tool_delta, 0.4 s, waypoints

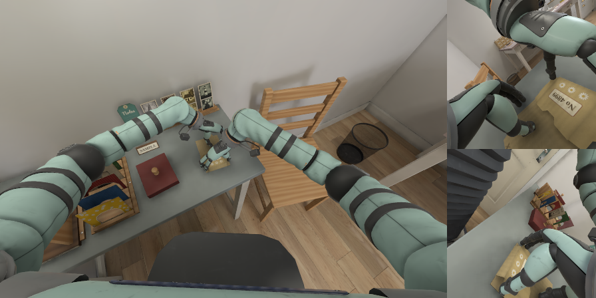R -24 561 307, -2 100 6, -93 1 -36, 77, tips 11 -5 104, 18 84 105, 3 86 105. L -26 567 399, 14 98 -17, -96 9 -26, 38, tips 9 -15 104, 18 -66 106, 4 -65 106. Base. Head 2 52. Camera 583, 0 84 55, 100 0 0

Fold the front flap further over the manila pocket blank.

R502499505501501500499t502499501i500499500m501497501 L499501505501500500504t499504501i500500500m499500500 B500500500 E500499
